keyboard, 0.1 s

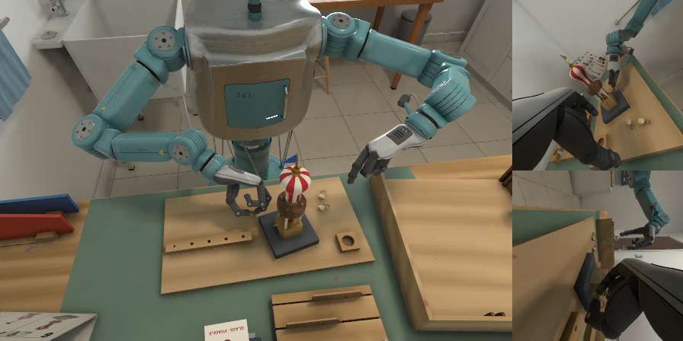R -10 614 383, 23 72 -66, 97 -16 16, 3, tips 17 33 106, 18 58 108, 7 44 67. L 245 535 443, -22 97 -12, 85 26 47, 50, tips 15 -2 125, 15 -91 126, 6 -44 74. Base. Camera 668, -1 76 65, 100 1 0

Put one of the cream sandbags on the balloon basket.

R> d13 r2 w9 k3 l1 x2 L> x1
